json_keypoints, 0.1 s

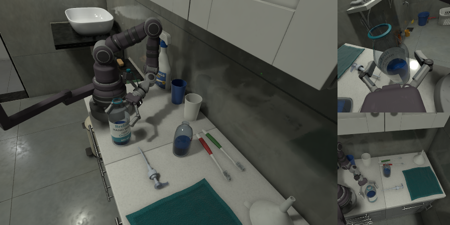R 171 -88 104, 15 -92 -36, -99 -16 0, 92. Camera 597 -366 542, -48 61 -63, 75 66 7
{"arm": {"points": [152.9, 22.0, 147.0, 226.4, -79.3, 103.9, 115.9, -97.6, 103.9]}}

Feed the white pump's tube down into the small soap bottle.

{"arm": {"points": [152.9, 22.0, 147.1, 226.4, -79.3, 103.9, 115.9, -97.6, 104.0]}}
